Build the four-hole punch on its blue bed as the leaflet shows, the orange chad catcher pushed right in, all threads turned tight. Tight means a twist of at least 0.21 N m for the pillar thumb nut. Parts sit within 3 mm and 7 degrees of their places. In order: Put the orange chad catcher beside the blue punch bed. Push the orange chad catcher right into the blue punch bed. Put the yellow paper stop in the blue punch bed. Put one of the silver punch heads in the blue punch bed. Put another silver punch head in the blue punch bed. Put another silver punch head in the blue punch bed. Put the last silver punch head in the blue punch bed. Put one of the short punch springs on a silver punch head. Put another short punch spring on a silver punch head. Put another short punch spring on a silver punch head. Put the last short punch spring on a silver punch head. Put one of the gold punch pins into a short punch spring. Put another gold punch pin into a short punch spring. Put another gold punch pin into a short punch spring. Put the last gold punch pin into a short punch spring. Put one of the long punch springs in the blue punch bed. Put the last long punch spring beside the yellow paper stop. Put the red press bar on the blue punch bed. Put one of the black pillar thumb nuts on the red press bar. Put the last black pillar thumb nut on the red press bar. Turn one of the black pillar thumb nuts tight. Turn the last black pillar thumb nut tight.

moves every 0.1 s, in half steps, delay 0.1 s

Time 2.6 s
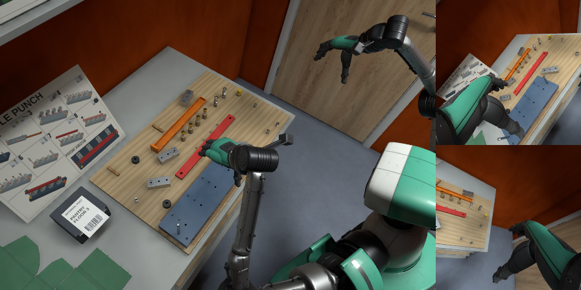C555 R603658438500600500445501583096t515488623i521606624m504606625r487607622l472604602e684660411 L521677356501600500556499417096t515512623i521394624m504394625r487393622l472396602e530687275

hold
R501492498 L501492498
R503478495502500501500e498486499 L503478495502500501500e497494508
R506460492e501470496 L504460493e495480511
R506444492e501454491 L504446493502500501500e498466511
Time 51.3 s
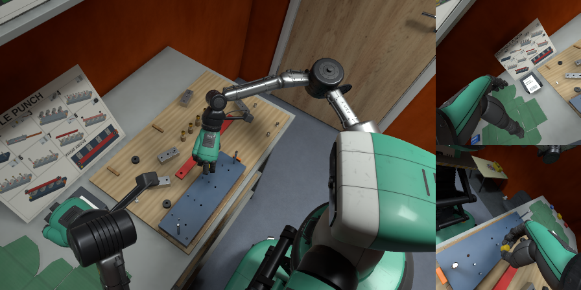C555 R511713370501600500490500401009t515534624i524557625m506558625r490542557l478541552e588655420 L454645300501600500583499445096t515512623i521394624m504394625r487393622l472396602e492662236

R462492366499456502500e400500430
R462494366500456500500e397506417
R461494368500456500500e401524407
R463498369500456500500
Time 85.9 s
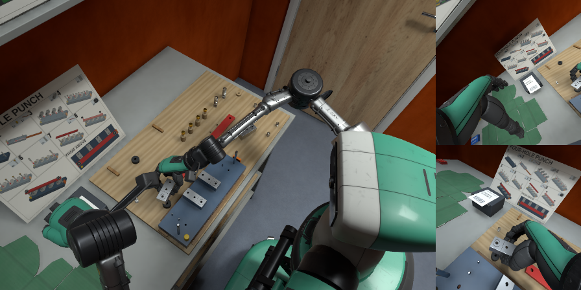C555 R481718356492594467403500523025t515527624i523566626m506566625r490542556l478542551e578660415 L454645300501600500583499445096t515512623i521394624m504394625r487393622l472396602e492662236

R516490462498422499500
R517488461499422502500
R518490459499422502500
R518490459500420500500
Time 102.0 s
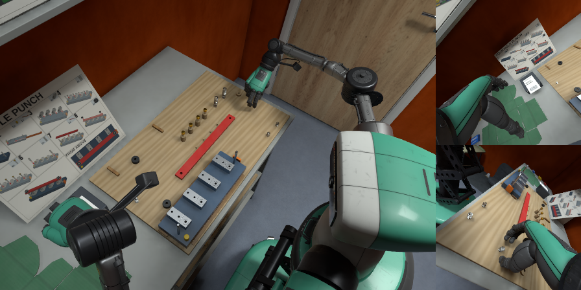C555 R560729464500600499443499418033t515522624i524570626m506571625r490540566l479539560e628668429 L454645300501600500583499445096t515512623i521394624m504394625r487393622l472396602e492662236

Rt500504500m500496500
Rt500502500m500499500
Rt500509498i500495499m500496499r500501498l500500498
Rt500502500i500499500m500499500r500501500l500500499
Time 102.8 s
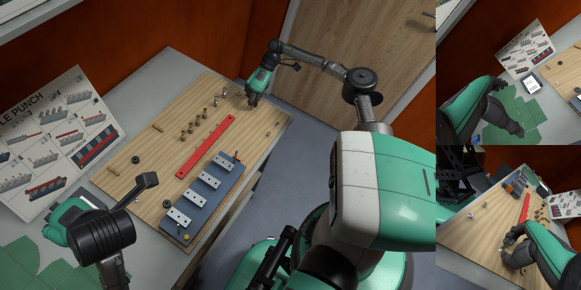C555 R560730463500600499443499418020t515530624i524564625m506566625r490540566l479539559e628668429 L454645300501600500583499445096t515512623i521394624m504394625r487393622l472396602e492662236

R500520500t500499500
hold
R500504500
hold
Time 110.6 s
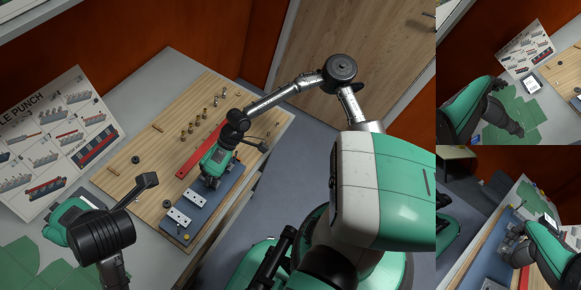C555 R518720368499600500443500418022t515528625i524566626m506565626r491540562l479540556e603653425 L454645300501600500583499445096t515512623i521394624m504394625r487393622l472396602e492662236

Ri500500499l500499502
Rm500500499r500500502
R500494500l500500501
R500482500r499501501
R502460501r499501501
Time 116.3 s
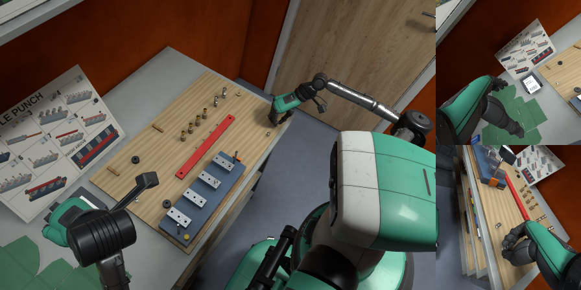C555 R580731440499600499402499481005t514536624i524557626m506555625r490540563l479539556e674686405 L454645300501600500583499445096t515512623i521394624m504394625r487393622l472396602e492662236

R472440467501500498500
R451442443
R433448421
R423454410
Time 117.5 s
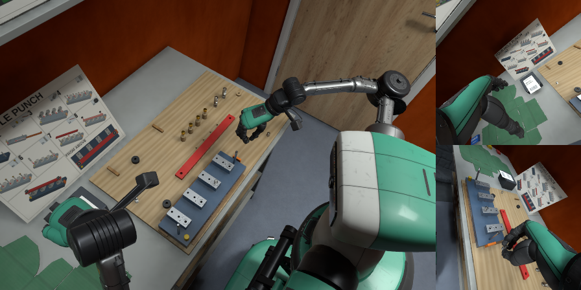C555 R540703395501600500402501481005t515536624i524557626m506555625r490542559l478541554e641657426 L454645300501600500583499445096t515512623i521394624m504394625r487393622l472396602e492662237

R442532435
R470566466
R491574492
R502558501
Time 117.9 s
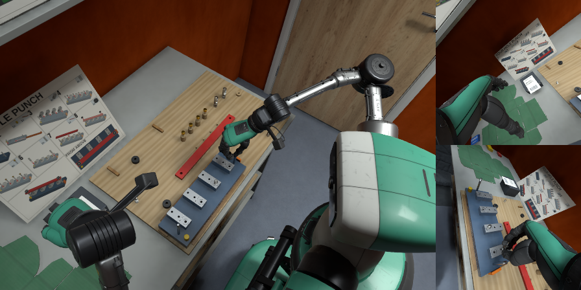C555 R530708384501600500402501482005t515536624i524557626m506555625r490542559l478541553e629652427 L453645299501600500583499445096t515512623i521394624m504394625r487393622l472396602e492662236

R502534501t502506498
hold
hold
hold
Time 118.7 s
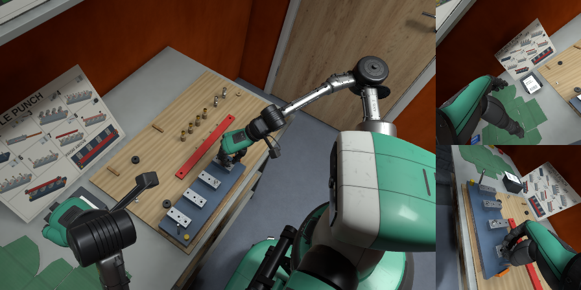C555 R530717384503600497402502482004t515537624i524557626m506555625r490542559l478541553e627655428 L454645300501600500583499445096t515512623i521394624m504394625r487393622l472396602e492662236

R498510503490500483500
R500508500
R500508500
R497504501e492492497
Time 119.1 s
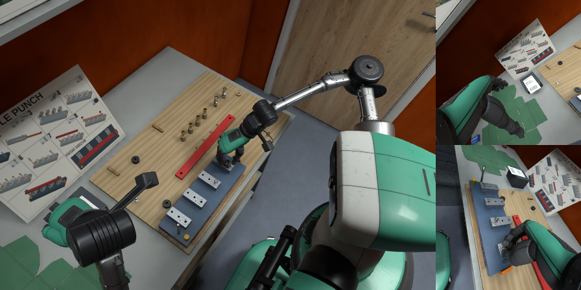C555 R530719384512599491402510481004t515537624i524557626m506555625r490542559l478541553e625655428 L453645300501600500583499445096t515512623i521394624m504394625r487393622l472396602e492662236

R493502503
R494498506501500503500
R501500506503500507500
R504500501508500513500
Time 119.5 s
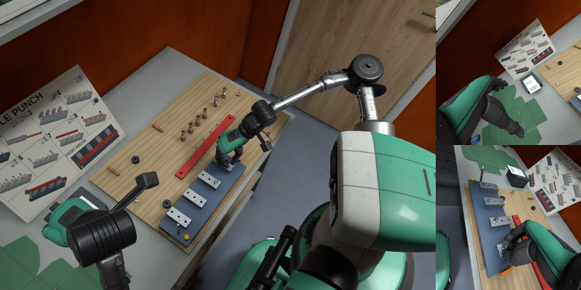C555 R529720385511599491402509481004t515537624i524557626m506555625r490542559l478541553e625654428 L453645300501600500583499445096t515512623i521394624m504394625r487393622l472396602e492662236

R505502496512500515500
R506502494512500515500
R505502496508500513500
R504502498
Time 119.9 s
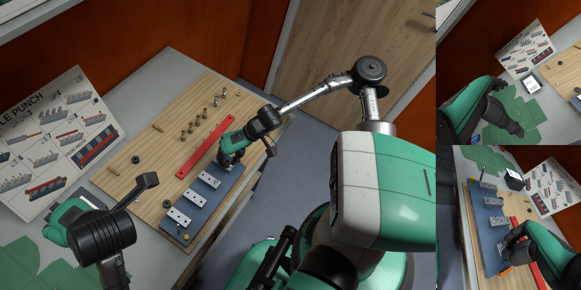C555 R530720385502600498402502482004t515537624i524557626m506555625r490542559l478541553e627655428 L454645300501600500583499445096t515512623i521394624m504394625r487393622l472396602e492662236

hold
hold
hold
R500500500t500502499i500498499
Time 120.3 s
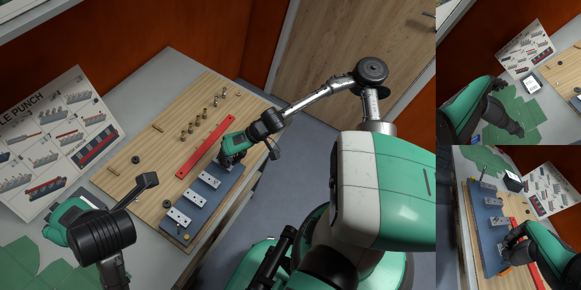C555 R530720384499600500402499482004t515537624i524557626m506555625r490542559l478541553e629656428 L454645300501600500583499445096t515512623i521394624m504394625r487393622l472396602e492662236

Rt500501500i500499500m500500501
Rt500499500i500501500m500501500
Rt500499500i500502500m500502500
Rt500498500i500503500m500503500
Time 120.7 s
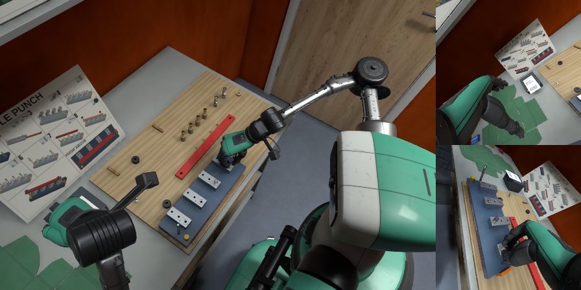C555 R530720385499600500402499482006t515535624i524557626m506555625r490542559l478541553e629656428 L454645300501600500583499445096t515512623i521394624m504394625r487393622l472396602e492662236

Rt500497500i500503500m500504500
Rt500493500i500508500m500509500r500500502l500500502
Rt500495500i500506500r500498503
Rr500498504l501498503
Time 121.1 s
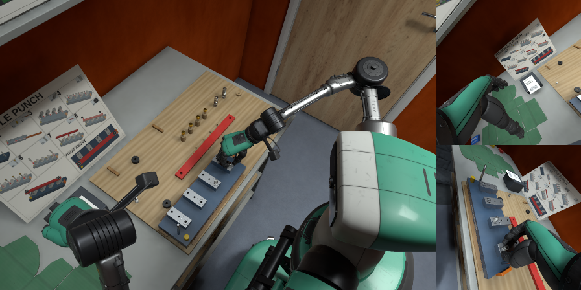C555 R530720385499600500402499482015t515531624i524562626m506561625r490542559l478541554e629656428 L454645300501600500583499445096t515512623i521394624m504394625r487393622l472396602e492662236

Rt500499500r500498503l501498503
Rt500499500r500500502l501499503
Rr500500502
R500492500l500500502
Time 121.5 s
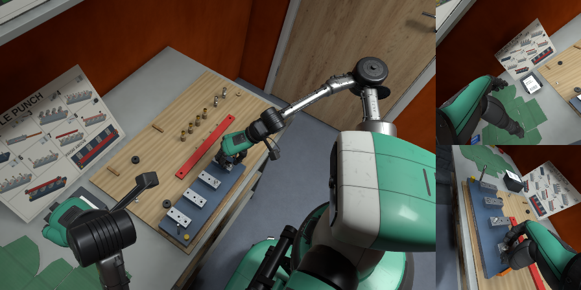C555 R530720384499600500402499482023t515528624i524566626m506566625r490540564l479539558e629656428 L454645300501600500583499445096t515512623i521394624m504394625r487393622l472396602e492662236

R500478500r500501502
R500454500
R500430500
R513420513500502500500i500500499
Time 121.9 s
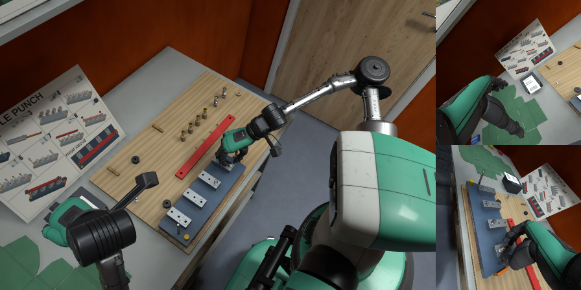C555 R530714385499600500402499482023t515528624i524566626m506566625r490540566l479539560e629655428 L453645300501600500583499445096t515512623i521394624m504394625r487393622l472396602e492662236

R534424535500506500500
R556454560500510500500
R574492581500514500500
R583522592500516500500
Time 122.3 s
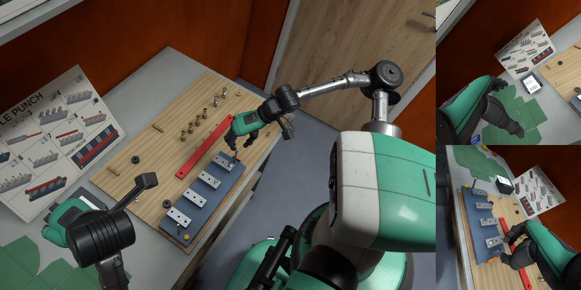C555 R540702395499600500401499488023t515528624i524566625m506566625r490540566l479539560e645661425 L453645300501600500583499444096t515512623i521394624m504394625r487393622l472396602e492662236

R585532596499516497500
R585532596499516497500e592582449
R585532596501516498500
R581538591501516498500
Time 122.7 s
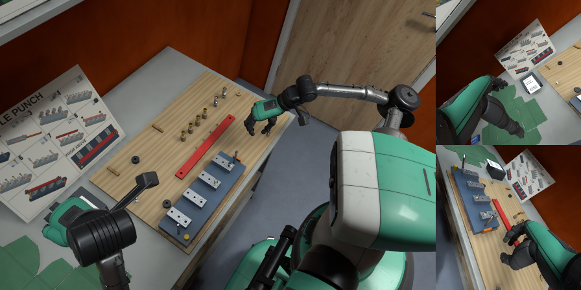C555 R557708414498600499400498499023t515528624i524566625m506566625r490540566l479539560e664677415 L454645300501600500583499444096t515512623i521394624m504394625r487393622l472396602e492662236

R577550586501514498500
R559564566501512498500e540544452
R535578541e525530466
R513574516e512516482
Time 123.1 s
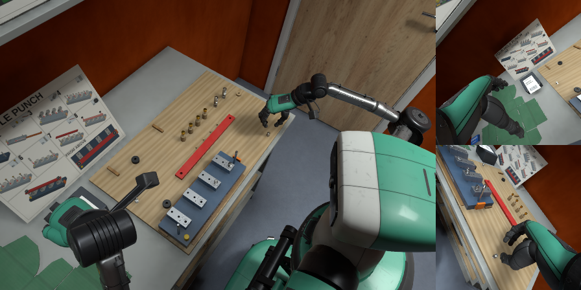C555 R569719426499600499400499507023t515528624i524566625m506566625r490540566l479539560e673685407 L454645300501600500583499445096t515512623i521394624m504394625r487393622l472396602e492662236

R504558505
R500532500
R501514498
hold
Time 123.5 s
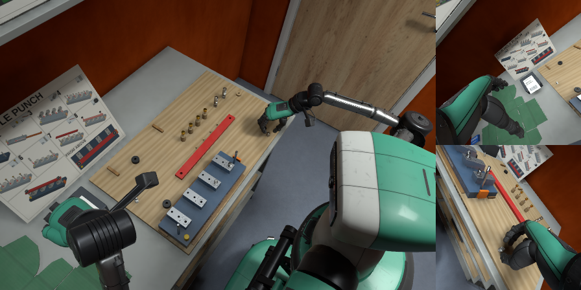C555 R570729427499600500400499507023t515528624i524566625m506566625r490540566l479539560e674687404 L454645300501600500583499445096t515512623i521394624m504394625r487393622l472396602e492662236

hold
hold
R500508500500502500500
R500516500
R500522500
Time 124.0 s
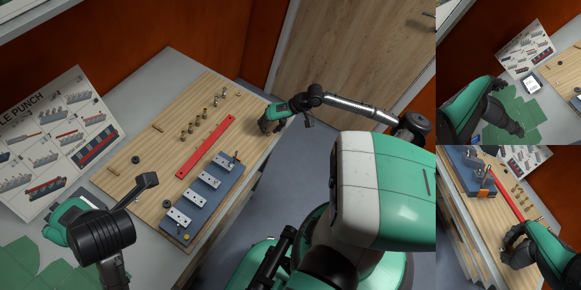C555 R570731427499600500400499508023t515528624i524566625m506566625r490540566l479539560e675687404 L454645300501600500583499445096t515512623i521394624m504394625r487393622l472396602e492662236

R500518500
R501512498
hold
hold
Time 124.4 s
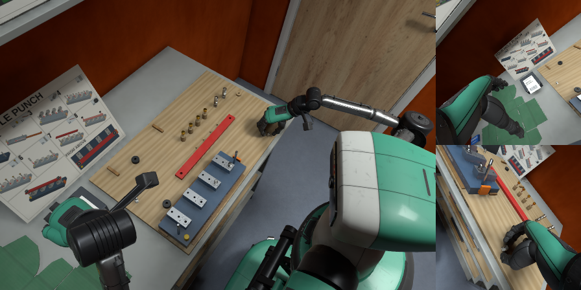C555 R570733427499600500400499508023t515528624i524566625m506566625r490540566l479539560e675687404 L454645300501600500583499445096t515512623i521394624m504394625r487393622l472396602e492662236

hold
Rt500505500i500496500m500495500
hold
Ri500496500m500495500
Rt500504500i500496500m500495500
Rt500504500i500496500m500495500
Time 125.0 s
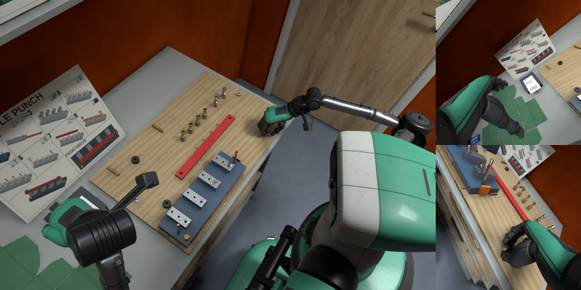C555 R570733427499600500400499508013t515533624i524562625m506560625r490540566l479539560e675687404 L454645300501600500583499445096t515512623i521394624m504394625r487393622l472396602e492662236

Rt500504500i500496500m500495500
Rt500504500i500496500m500495500
Rt500499500i500495500m500495500
Rt500503499i499499500m500499499
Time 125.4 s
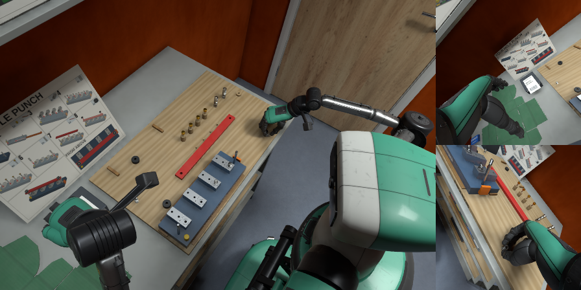C555 R570733427499600500400499508006t515536625i524558625m506555626r490540566l479539560e675687404 L454645300501600500583499445096t515512623i521394624m504394625r487393622l472396602e492662236

Rt501507497i499499499m500499498r500500497l500500498
R500492500i499500499l501500497
R500478500t500508498i499497499m500497499r500500497
R500450500t500506499r500500497l501500497
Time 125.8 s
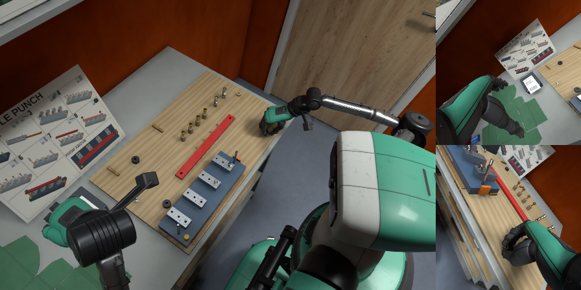C555 R570732427499600500400499508004t515537624i524558625m507555625r490540564l479539557e675687404 L454645300501600500583499445096t515512623i521394624m504394625r487393622l472396602e492662236

R500420500m499496499r500500497
R498394499
R496376495r500501498l500501499
R481386475e466476537
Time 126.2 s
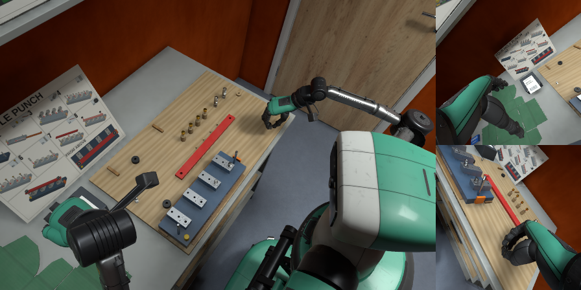C555 R570718427499600500400499508004t515537624i524557626m506555626r490540561l479539555e674685405 L454645300501600500583499445096t515512623i521394624m504394625r487393622l472396602e492662236

R456416444
R431454415
R418484399
R414500394
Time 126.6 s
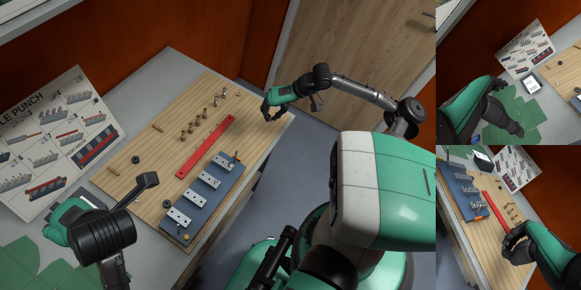C555 R562701418500600500400500508004t515537624i524557626m506554626r491541560l479540554e666678414 L454645300501600500583499445096t515512623i521394624m504394625r487393622l472396602e492662237

R415506393
R414506392e392418543
R414506392e375410532
R414504394e363412517
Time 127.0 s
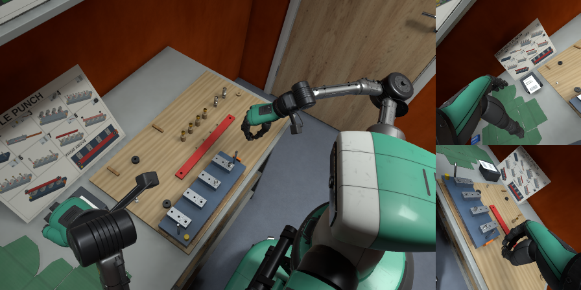C555 R545701397500600500400500508004t515537624i524557626m506554626r491541560l479540554e648663424 L454645300501600500583499445096t515512623i521394624m504394625r487393622l472396602e492662237

R414504392e355420501
R414504392e350432486
R413504393e350442469
R413506396499500502500e355452454
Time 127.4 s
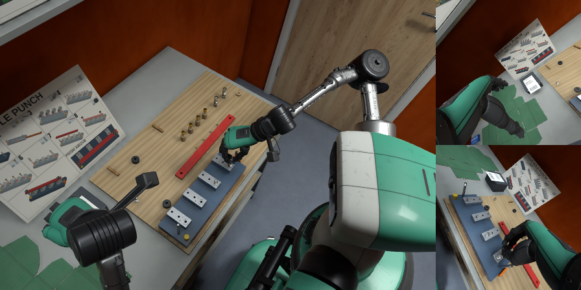C555 R527702375501600501400501508004t515537624i524557626m506554626r491541560l479540554e619646426 L454645300501600500583499445096t515512623i521394624m504394625r487393622l472396602e492662237

R416512395e362466444
R428530413e383488445
R449556439e411510460
R474570471e447522482
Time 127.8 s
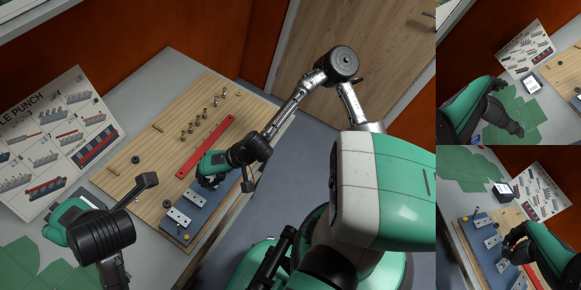C555 R510706354501600501400501508004t515537624i524557626m506554626r491541560l479540554e588640414 L453645300501600500583499445096t515512623i521394624m504394625r487393622l472396602e492662236

R489556491
R497536501
Rt499506499r499501499l500501499
hold
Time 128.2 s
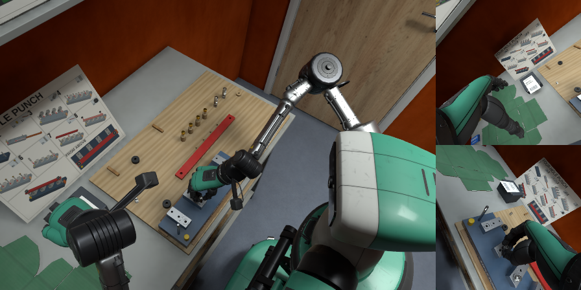C555 R507717351500600500400500508004t515537624i524557626m506554626r490541560l479540554e584643413 L453645300501600500583499445096t515512623i521394624m504394625r487393622l472396602e492662237

hold
hold
R501504503494500491500
R501508503490500483500
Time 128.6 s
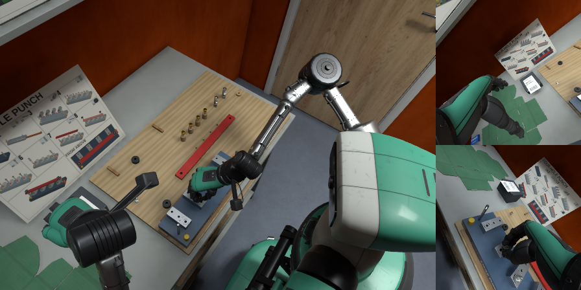C555 R507717351500600500400500508004t514537625i523557625m506555626r490542559l478541553e584643413 L454645300501600500583499445096t515512623i521394624m504394625r487393622l472396602e492662237

R499510502487500479500
R499510502490500483500
R499510502
R499506502
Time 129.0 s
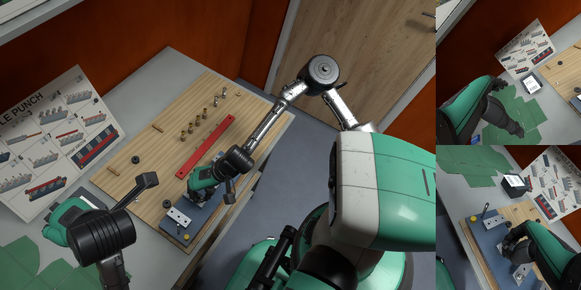C555 R508719352512599493401512508004t514537625i523557625m506555626r490542559l478541553e583645414 L453645300501600500583499445096t515512623i521394624m504394625r487393622l472396602e492662237

R496504499
R493502500
R495500504501500503500
R501500506503500507500
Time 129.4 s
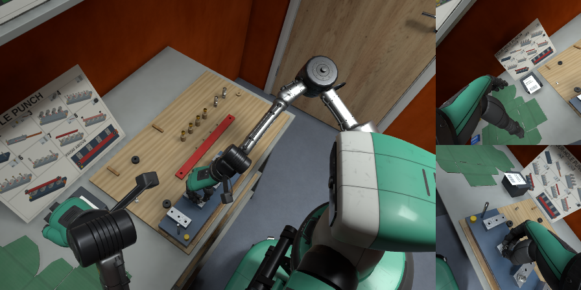C555 R507720352513599492401513508004t514537625i523557625m506555626r490542559l478541553e582646414 L454645300501600500583499445096t515512623i521394624m504394625r487393622l472396602e492662237

R505500503507500512500
R505502496512500515500
R506502494512500515500e497486491
R506502494508500513500
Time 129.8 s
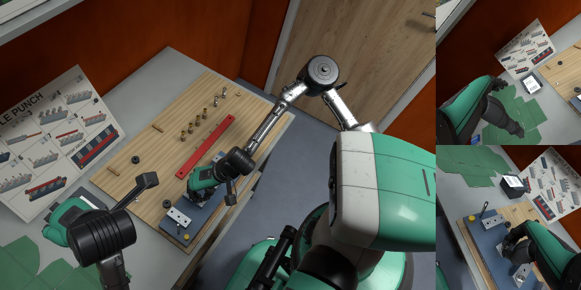C555 R507720352506600496401506508004t514537625i523557625m506555626r490542559l478541553e583646414 L454645300501600500583499445096t515512623i521394624m504394625r487393622l472396602e492662237

R504502498504500508500
hold
Rt501506498
R500500500
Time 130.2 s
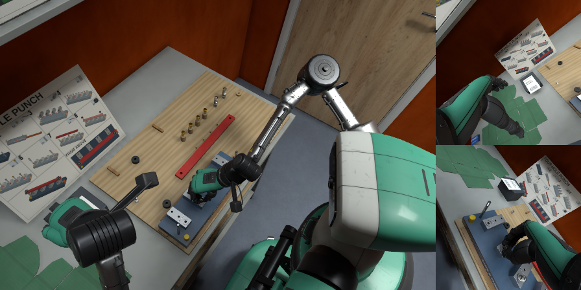C555 R507720352500600501400500508004t514537625i523557625m506554626r490542559l478541553e583644413 L454645300501600500583499445096t515512623i521394624m504394625r487393622l472396602e492662237

hold
Rt500503499i500498499m500499499
Rt500500501i500501500m500500501
Rt500499500m500501500
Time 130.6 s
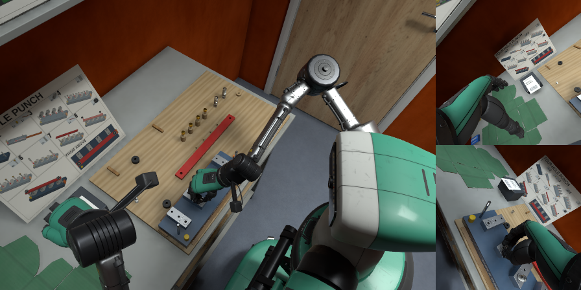C555 R507720352500600501400500508005t514536625i524557625m506555625r490542559l478541553e583644413 L454645300501600500583499445096t515512623i521394624m504394625r487393622l472396602e492662237

Rt500499500i500502500m500502500
Rt500498499i500502500m500503499
Rt500497500i500503500m500503500
Rt500492500i500508500m500509500r500500502l500500502
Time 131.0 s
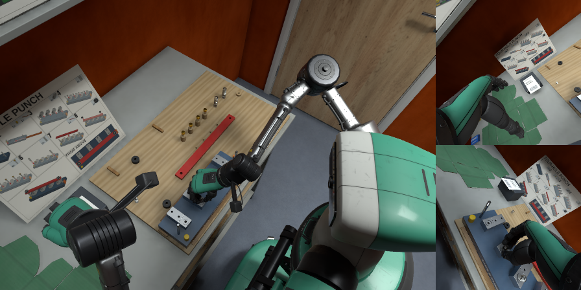C555 R507720352500600501400500508009t514534625i524559625m506557625r490542559l478541553e583644413 L453645300501600500583499445096t515512623i521394624m504394625r487393622l472396602e492662237

Rt501493500i500506500r500498503l500500503
Rt501496499r500498504l501498503
Rr500498503l501498503
Rr500500502l501499503
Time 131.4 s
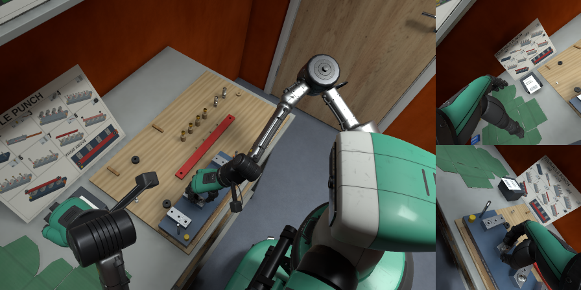C555 R507720352500600501400500508023t515528625i524566625m506565625r490540562l478540556e583644413 L454645300501600500583499445096t515512623i521394624m504394625r487393622l472396602e492662237

Rr500500502l500500502
R500492500
R500478500r500500502
R489460502
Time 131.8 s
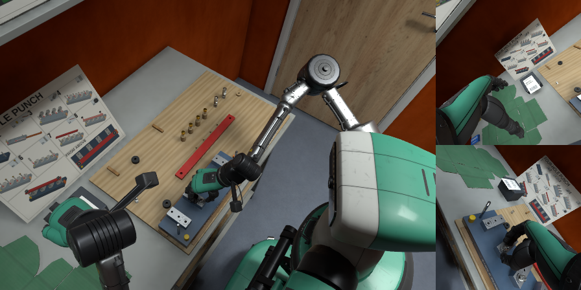C555 R507719352500600501400500508023t515528624i524566625m506566625r490540565l478539559e583644413 L453645300501600500583499445096t515512623i521394624m504394625r487393622l472396602e492662237

R470444502
R438456502e480486479
R403488505e451504465
R380520506e432526457
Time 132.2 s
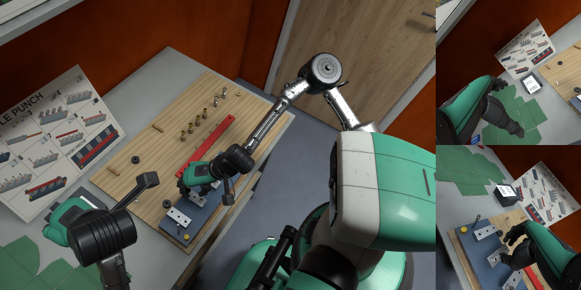C555 R499711352500600501400500508023t515528624i524566625m506566625r490540566l478539559e582641411 L454645300501600500583499444096t515512623i521394624m504394625r487393622l472396602e492662237

R372536508e427542454
R372538508e424552444
R372536508e429554438
R383540506e434560434
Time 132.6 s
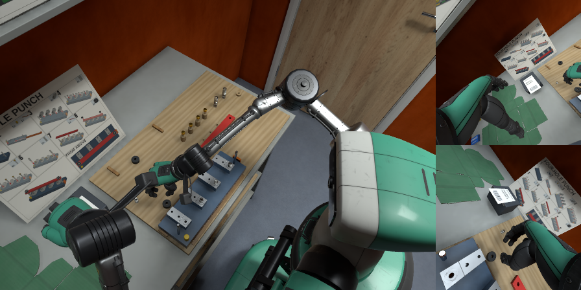C555 R474717354501600501400501508023t515528624i524566625m506566625r490540566l478539559e568648402 L453645300501600500583499445096t515512623i521394624m504394625r487393622l472396602e492662237

R402548506
R432548505e461568457
R466544504e480554479
R489532502
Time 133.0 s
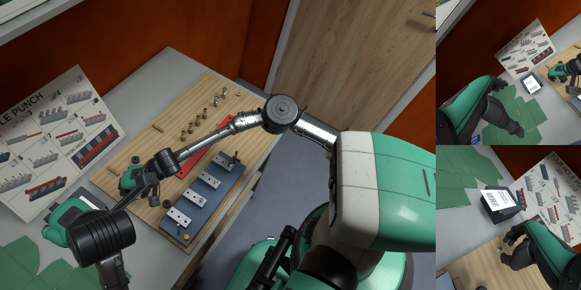C555 R456726355501600500400501508023t515528624i524566625m506566625r490540566l478539559e557661390 L453645300501600500583499445096t515512623i521394624m504394625r487393622l472396602e492662236

hold
hold
R501500498
hold
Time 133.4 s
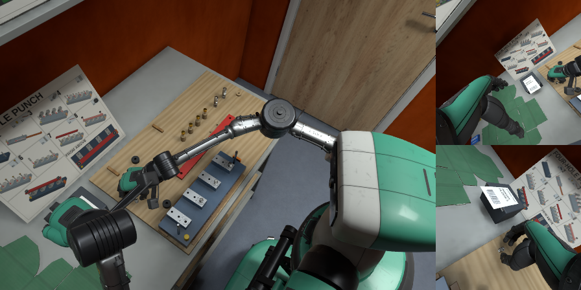C555 R455729356500600501400500508023t515528624i524566625m506566625r490540566l478539559e556665389 L454645300501600500583499444096t515512623i521394624m504394625r487393622l472396602e492662236

R500502500
R503508499
R504516498
R504522498
